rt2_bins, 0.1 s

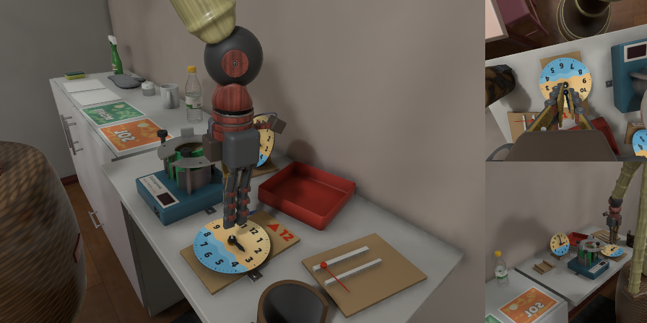R 498 -96 99, 0 0 -100, -21 98 0, 9. Camera 389 -516 452, 25 84 -49, 96 -27 2

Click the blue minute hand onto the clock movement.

0 128 128 128 128 128 128 254
